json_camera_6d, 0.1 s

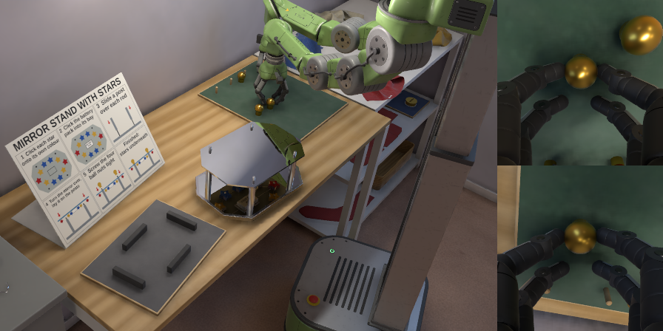R 69 -350 2213, -9 77 64, -36 57 -74, 28, tips 18 -21 147, 18 22 146, -18 20 146, -18 -20 146. L 72 -232 2071, -8 77 64, -98 6 -21, 28, tips 18 22 146, 18 -22 146, -18 -20 146, -18 19 146. Base. Camera 1172, 8 -77 -64
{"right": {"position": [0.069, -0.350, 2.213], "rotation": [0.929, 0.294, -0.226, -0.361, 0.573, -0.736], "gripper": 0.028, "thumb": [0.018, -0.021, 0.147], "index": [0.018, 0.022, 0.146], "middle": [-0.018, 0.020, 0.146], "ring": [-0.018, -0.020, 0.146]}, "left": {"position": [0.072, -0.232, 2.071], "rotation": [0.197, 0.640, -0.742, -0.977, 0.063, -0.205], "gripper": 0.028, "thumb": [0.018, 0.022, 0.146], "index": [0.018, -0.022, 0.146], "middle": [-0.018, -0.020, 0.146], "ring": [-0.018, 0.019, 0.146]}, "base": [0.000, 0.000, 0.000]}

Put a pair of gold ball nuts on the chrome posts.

{"right": {"position": [0.069, -0.350, 2.213], "rotation": [0.929, 0.295, -0.226, -0.361, 0.573, -0.736], "gripper": 0.010, "thumb": [0.018, -0.011, 0.142], "index": [0.018, 0.007, 0.141], "middle": [-0.018, 0.006, 0.140], "ring": [-0.018, -0.006, 0.141]}, "left": {"position": [0.073, -0.232, 2.071], "rotation": [0.197, 0.641, -0.742, -0.977, 0.063, -0.205], "gripper": 0.010, "thumb": [0.018, 0.010, 0.142], "index": [0.018, -0.004, 0.141], "middle": [-0.018, -0.004, 0.140], "ring": [-0.018, 0.004, 0.140]}, "base": [0.000, 0.000, 0.000]}
